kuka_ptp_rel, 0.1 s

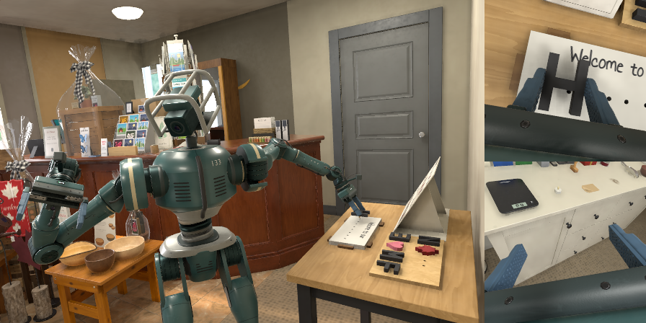R joints 1 57 52 144 -111 93 -1, 366 -392 365, 90 -2 -44, 17 -90 40, 110. L joints 82 144 -116 81 -46 35 -53, -18 748 66, 45 34 -83, 60 -80 0, 52. Torso joints 380. Base. Camera 1184 -185 570, -94 30 -16, 32 94 -9

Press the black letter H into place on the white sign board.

R: PTP_REL {A1 -0.01, A2 0.02, A3 -0.08, A4 -0.03, A5 -0.05, A6 -0.05, A7 0.01}
L: PTP_REL {A1 0.44, A2 0.12, A3 -0.49, A4 -0.45, A5 0.07, A6 -0.18, A7 -0.20}
L: GRIP(38.0)
